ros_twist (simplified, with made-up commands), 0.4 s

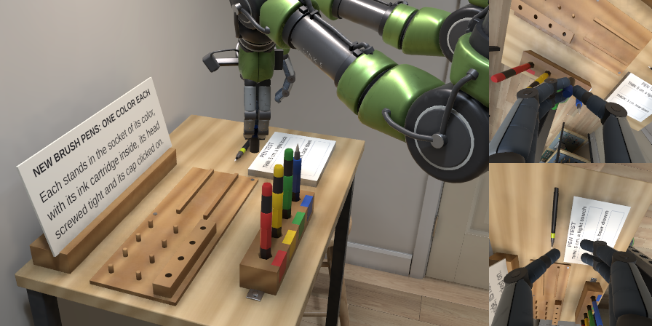R 525 -333 139, 0 1 -100, -97 -25 0, 30, tips 0 -24 145, 12 23 147, -12 23 146. L 459 -38 192, -2 8 -100, 39 -92 -8, 4, tips 0 10 144, 12 -9 146, -12 -12 146. Base. Camera 194 777 585, 29 -83 -47, -94 -33 1

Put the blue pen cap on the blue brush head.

right_twist: {linear: {x: 0.000, y: -0.001, z: 0.000}, angular: {x: 0.00, y: 0.00, z: 0.00}}
right_gripper: {position: 0.030}
right_thumb: {thumb_x: 0.000, thumb_y: 0.000, thumb_z: 0.000}
right_index: {index_x: 0.000, index_y: 0.000, index_z: 0.000}
right_middle: {middle_x: 0.000, middle_y: 0.000, middle_z: 0.000}
left_twist: {linear: {x: -0.116, y: -0.107, z: 0.016}, angular: {x: 0.01, y: -0.01, z: -0.08}}
left_gripper: {position: 0.000}
left_thumb: {thumb_x: 0.000, thumb_y: 0.000, thumb_z: 0.000}
left_index: {index_x: 0.000, index_y: 0.000, index_z: 0.000}
left_middle: {middle_x: 0.000, middle_y: 0.000, middle_z: 0.000}
cmd_vel: {linear: {x: 0.000, y: 0.000}, angular: {z: 0.000}}
